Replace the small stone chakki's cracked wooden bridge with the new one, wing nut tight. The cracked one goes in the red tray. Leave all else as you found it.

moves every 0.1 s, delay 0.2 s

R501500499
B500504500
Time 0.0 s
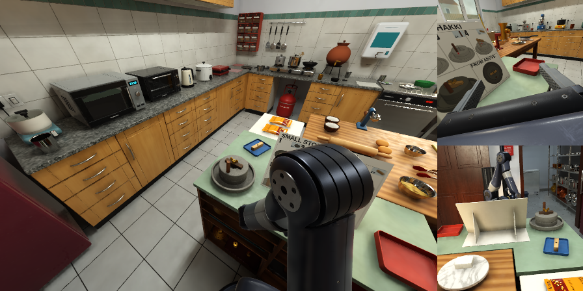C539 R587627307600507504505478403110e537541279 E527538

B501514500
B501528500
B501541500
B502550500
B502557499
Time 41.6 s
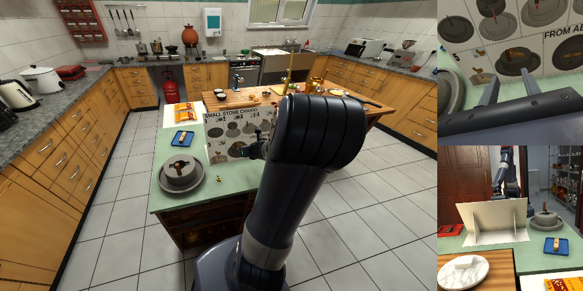C542 R529630385474565572594500534044e532529286 E480542

R448490494502496500500
R447491495502496501500
R447492496501497501500
R447493498501498501500
R447494500
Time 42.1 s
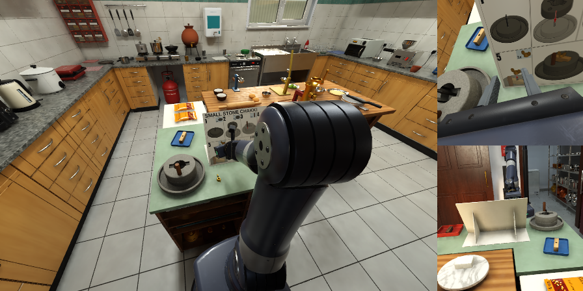C542 R500625382470562572592499540044e527528280 E480542

R448496504499501501500
R449499509499503501500
R451502516498506501500
R455506522497509500500
R460510529497512500500
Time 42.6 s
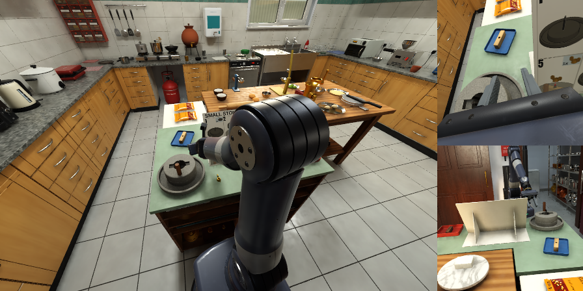C542 R474624384472563573593499537044e521529284 E480542

R467513536497514499500
R474514541497514499500
R479516544497514499500
R482516546498513499500
R484516548499512499500
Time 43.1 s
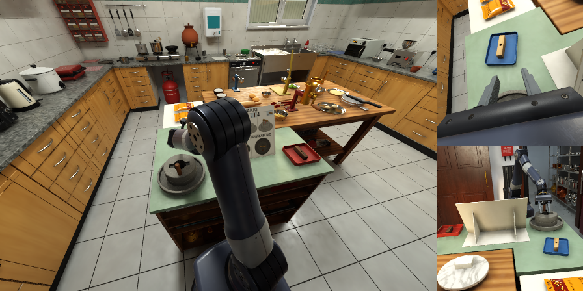C542 R454632405493568573599499511044e499541307 E480542

R486514549501510499500
R488513550502508500500
R489511549503506501500
R489510549504505501500
R490507543504504501500
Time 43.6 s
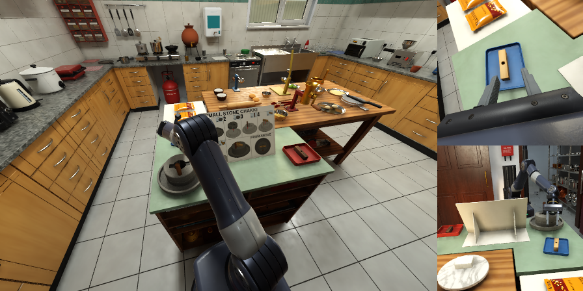C542 R445641431507568573600498493044e486563326 E480542

R493505533504502502500
R497502521504501501500
R501499510
hold
hold
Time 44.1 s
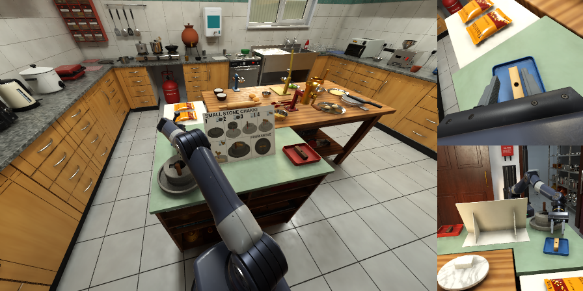C542 R441645446509565576599499489044e482579334 E480542

hold
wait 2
R502498500
hold
R502499500
hold
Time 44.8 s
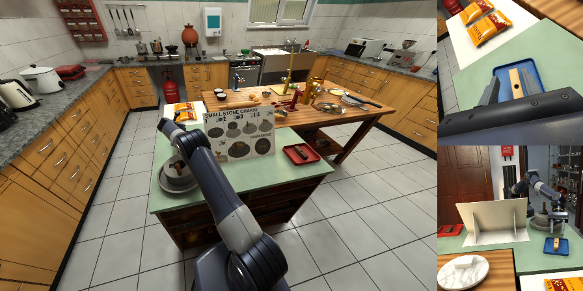C542 R442644446509564576599499489044e482579334 E480542

hold
R502509499
R502519499500501501500
R502526500
R501526500500501500500
R501523499
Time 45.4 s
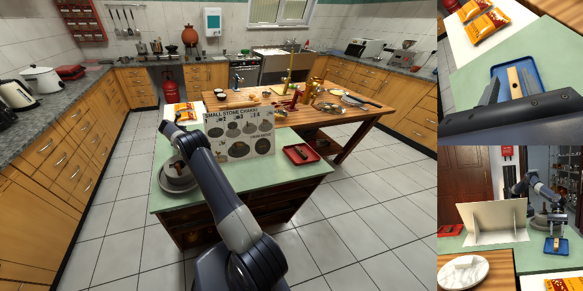C542 R442650446509564576599500488044e481582336 E480542

R500515499
R501508499
hold
hold
R501499499500500500460
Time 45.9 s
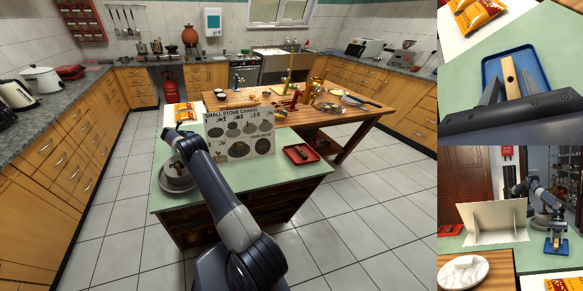C542 R442659446510564576599500487044e480586337 E480542

R501499499500500500460
R501499500500500500460
R501498500500500501467
hold
hold
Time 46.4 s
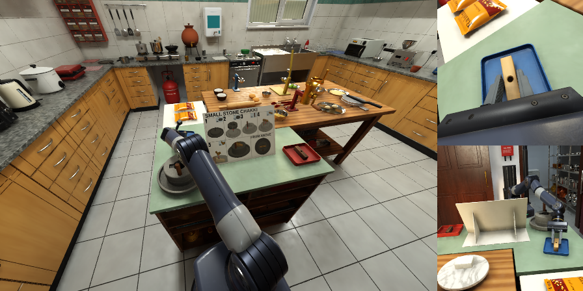C542 R442659446510565576599500487024e480586337 E480542

R501497499
R501489499
R500480499501499500500
R496474495503494499500
R492474490505488499500
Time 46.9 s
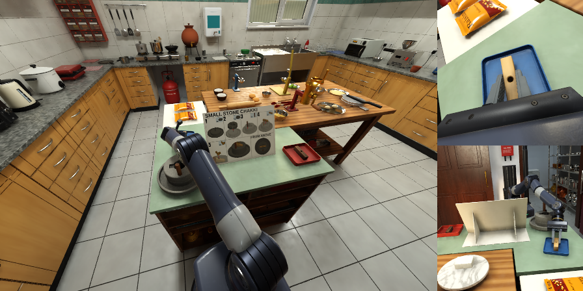C542 R442656446509564576599500487023e481583336 E480542

R491476486506484499500
R492480482506483499500
R492482479505482500500
R493483477503482500500
R495483474503482500500
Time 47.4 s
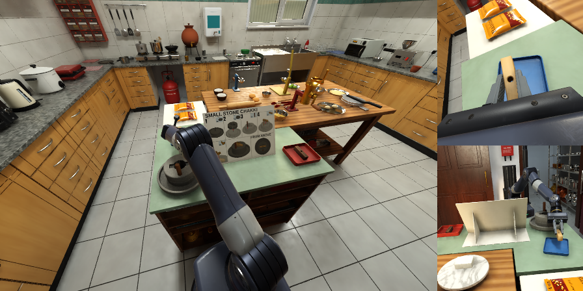C542 R437644440490557582599498513023e486567329 E480542

R495484471502481501500
R497486469501481501500
R500486468501481501500
R502487468501482500500
R504488466500481500500
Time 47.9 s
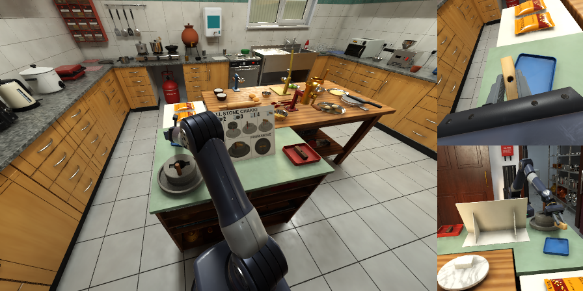C542 R434636426464553577590498543023e493555322 E480542

R506489466499481500500
R508490465498481499500
R509490466499481498500
R510491468499481498500
R511492469499481498500
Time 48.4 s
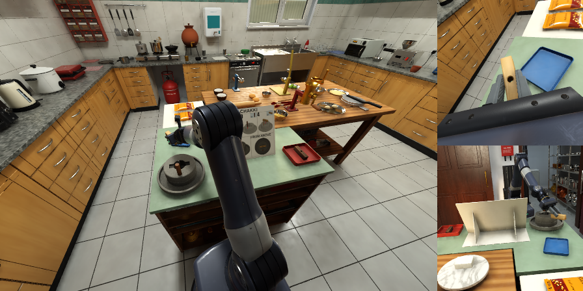C542 R436629407438554557567498574023e505543313 E480542

R512493471499482498500
R512494472500482498500
R512495473500481497500
R512496474500481497500
R512497475499482497500
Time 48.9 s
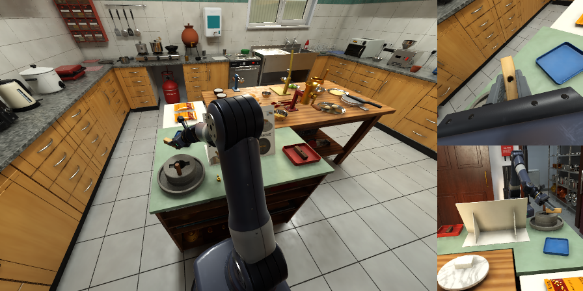C542 R442626390424557532537497593023e512539308 E480542

R511499475499482497500
R511499476500481497500
R512499477500481497500
R512500477499482497500
R510503479498484498500
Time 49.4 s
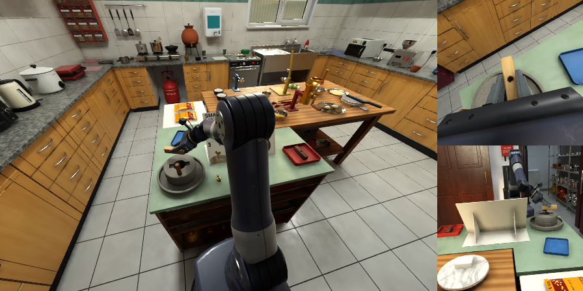C542 R448625376422562503502497600023e516538308 E480542

R508505483498486498500
R505504491499492499500
hold
hold
hold
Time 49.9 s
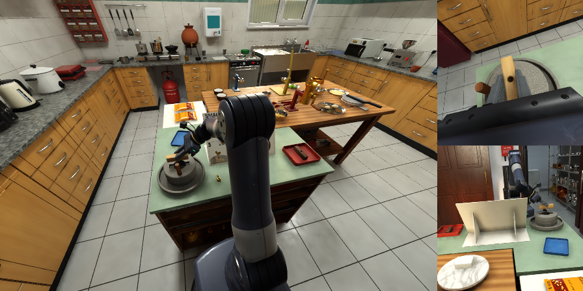C542 R452627367425564484479500598023e516539310 E480542

hold
hold
R500500499
hold
R500499499
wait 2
R501507500
R501514499
R501517499
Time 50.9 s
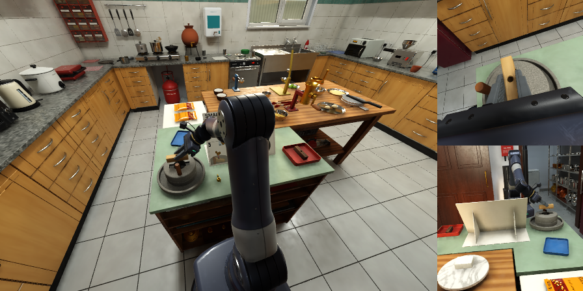C542 R452627367425564484479500598023e516539310 E480542

R501517499
R501515500
R501512500
R501511500
R501510499
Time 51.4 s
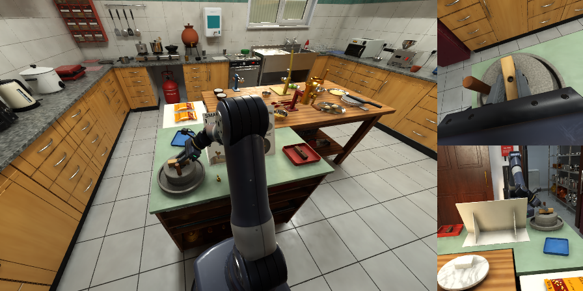C542 R452636367425564484479500598023e514542315 E480542

R501507499
hold
hold
R501501500500499500515
hold
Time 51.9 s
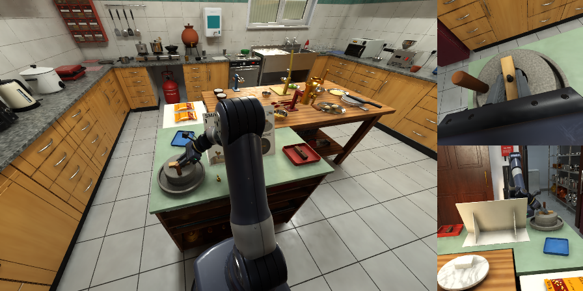C542 R452639367425564484479500598023e514543316 E480542

hold
hold
hold
hold
R500499499
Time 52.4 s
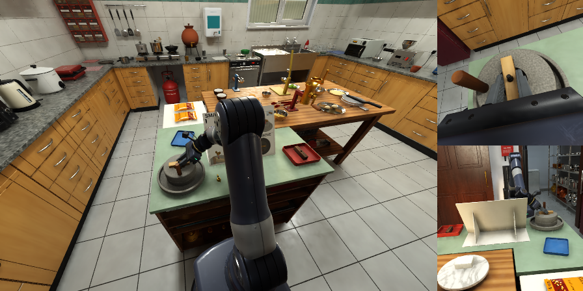C542 R452640367425564483479500598034e514543317 E480542

hold
R500493499
R501482499
R505476499500503498500
R513479499499507494500
R520486497497510491500
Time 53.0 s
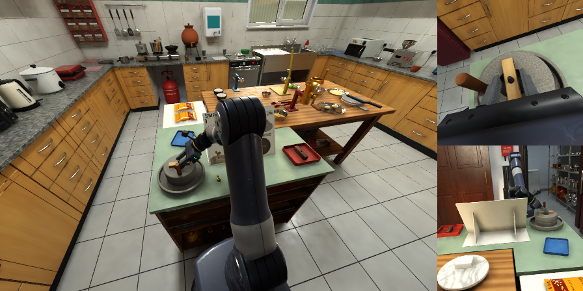C542 R452635367425564484479500598038e515540312 E480542

R526494496496512489500
R530499497496514488500
R530501496496514488500
R531501496496513488500
R531501496496513488500
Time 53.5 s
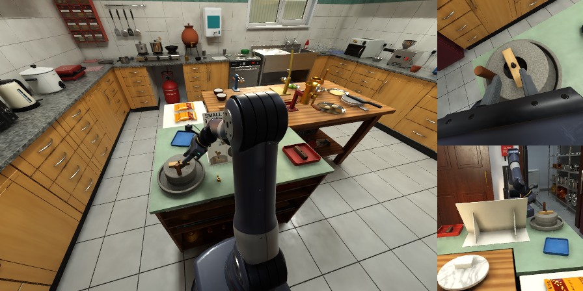C542 R465630366436577495502508600038e520534301 E480542

R531502496496513488500
R531503496497513488500
R531504496497513488500
R530506495496513488500
R530509495496514488500
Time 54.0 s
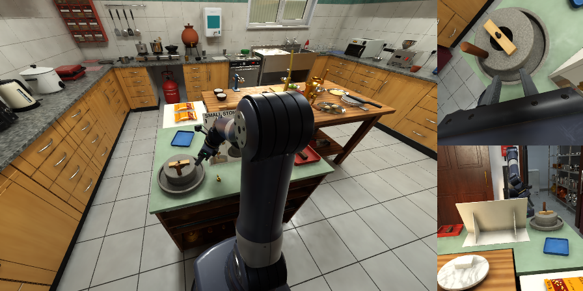C542 R482631364455589503529512595038e523531292 E480542

R528512496496514488500
R526516497496513488500
R523521497496513488500
R519524497496513488500
R515526497496513488500
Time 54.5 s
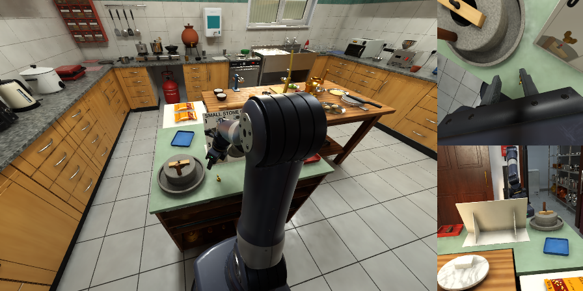C542 R497638361477597504554509583038e524531292 E480542

R511525498497513488500
R506523499497512489500
R503517499498508492500
R502508500
hold
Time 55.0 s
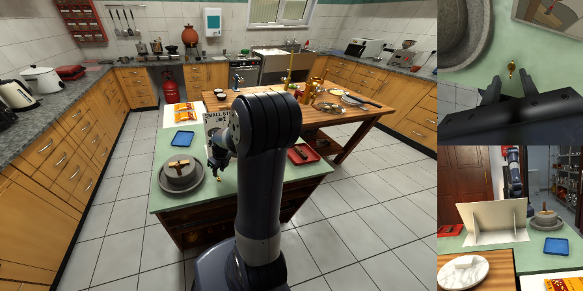C542 R503651360497600501572502569038e520533299 E480542

hold
R500499499
R500503499
R501510498500499500500
R501516499499498500500
R500519500
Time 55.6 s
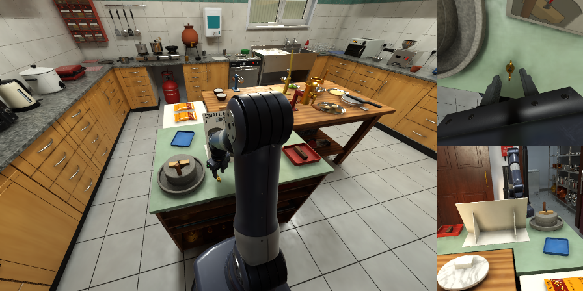C542 R503654360500600500574500567038e519535302 E480542

R500518500
R501514499
R501509499
hold
hold
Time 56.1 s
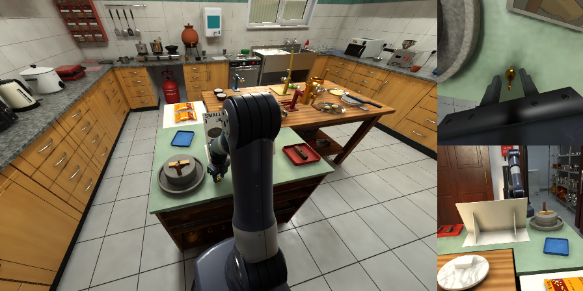C542 R503663360500600499573500569038e517537308 E480542

hold
R500500500501500500462
hold
hold
hold
hold
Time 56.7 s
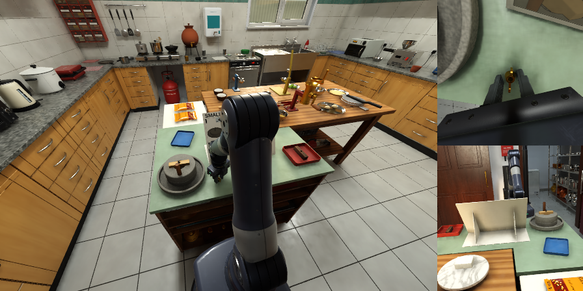C542 R503664360500600500573500569020e517538308 E480542

hold
R501493499500498500500
R500483499500495500500
R499475500500490500500
R498470500499485500500
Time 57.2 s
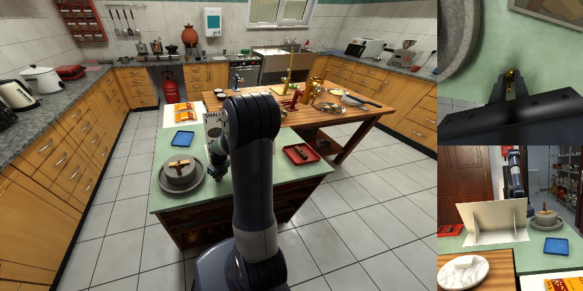C542 R503660360500600500570500571018e518536306 E480542

R497467500499483500500
R494467500500482500500
R491469500500482500500
R488470502500482500500
R484472502500482500500
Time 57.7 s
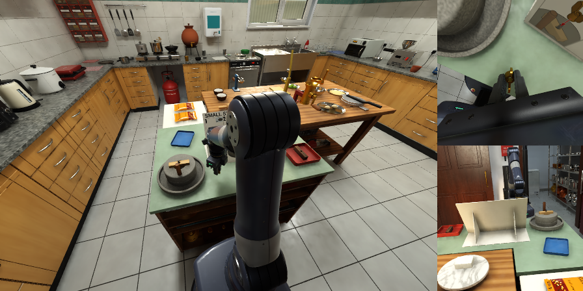C542 R501645360500600500548500588018e520533297 E480542

R480475502500482500500
R476479503500482500500
R473483504500482500500
R470488504500482500500
R469493505500482500500
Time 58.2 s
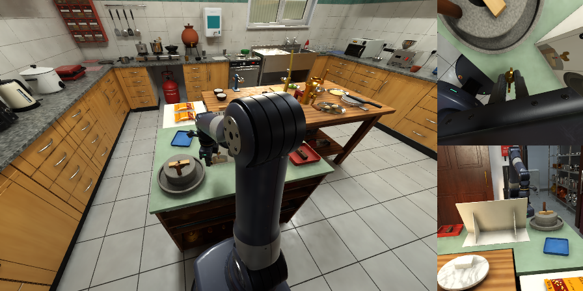C542 R488631362500600500511500599018e518531292 E480542

R468496505500481501500
R468498505500481501500
R468499505500482500500
R468500504500482500500
R468500504500482501500
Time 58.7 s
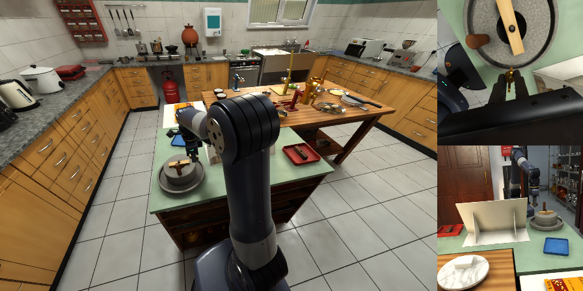C542 R471629365501600500476500597018e510534298 E480542

R469500505500482501500
R472502504500484500500
R478507503500487500500
R487507502500491500500
R495503500
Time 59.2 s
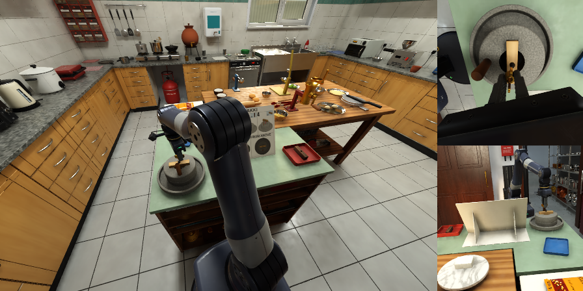C542 R455631367500600500447500585018e502539303 E480542

hold
hold
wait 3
R502499500
hold
hold
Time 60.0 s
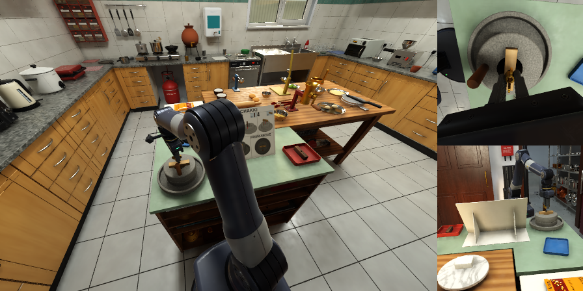C542 R453631367500600500444500583018e501540304 E480542

hold
R502504499
R502508499
R502510500
R502509500
R501506499500502501500
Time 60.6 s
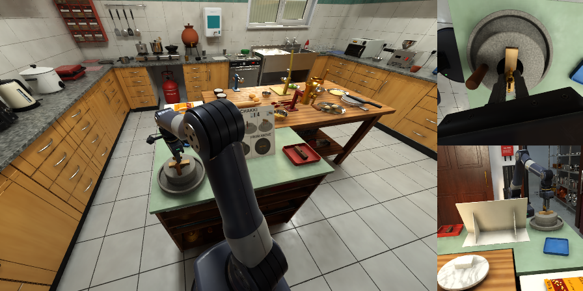C542 R454633367500600500444500583018e500540304 E480542

R500502499500506501500
R500500499500521500500
R500500499500535500500
R501500499500542501500
R501499499500544501500
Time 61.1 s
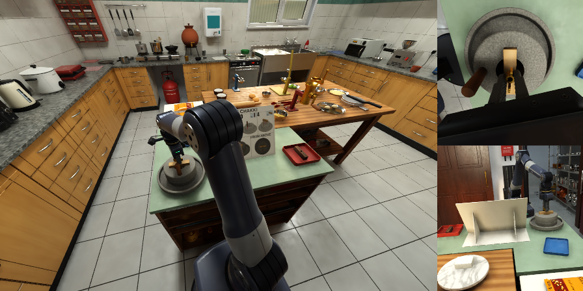C542 R454636367500600500457500590018e500541305 E480542

R501499499500543500500
R501499499500543500500
R501499499500543501500
R501499499500540501500
R501499499500525500500
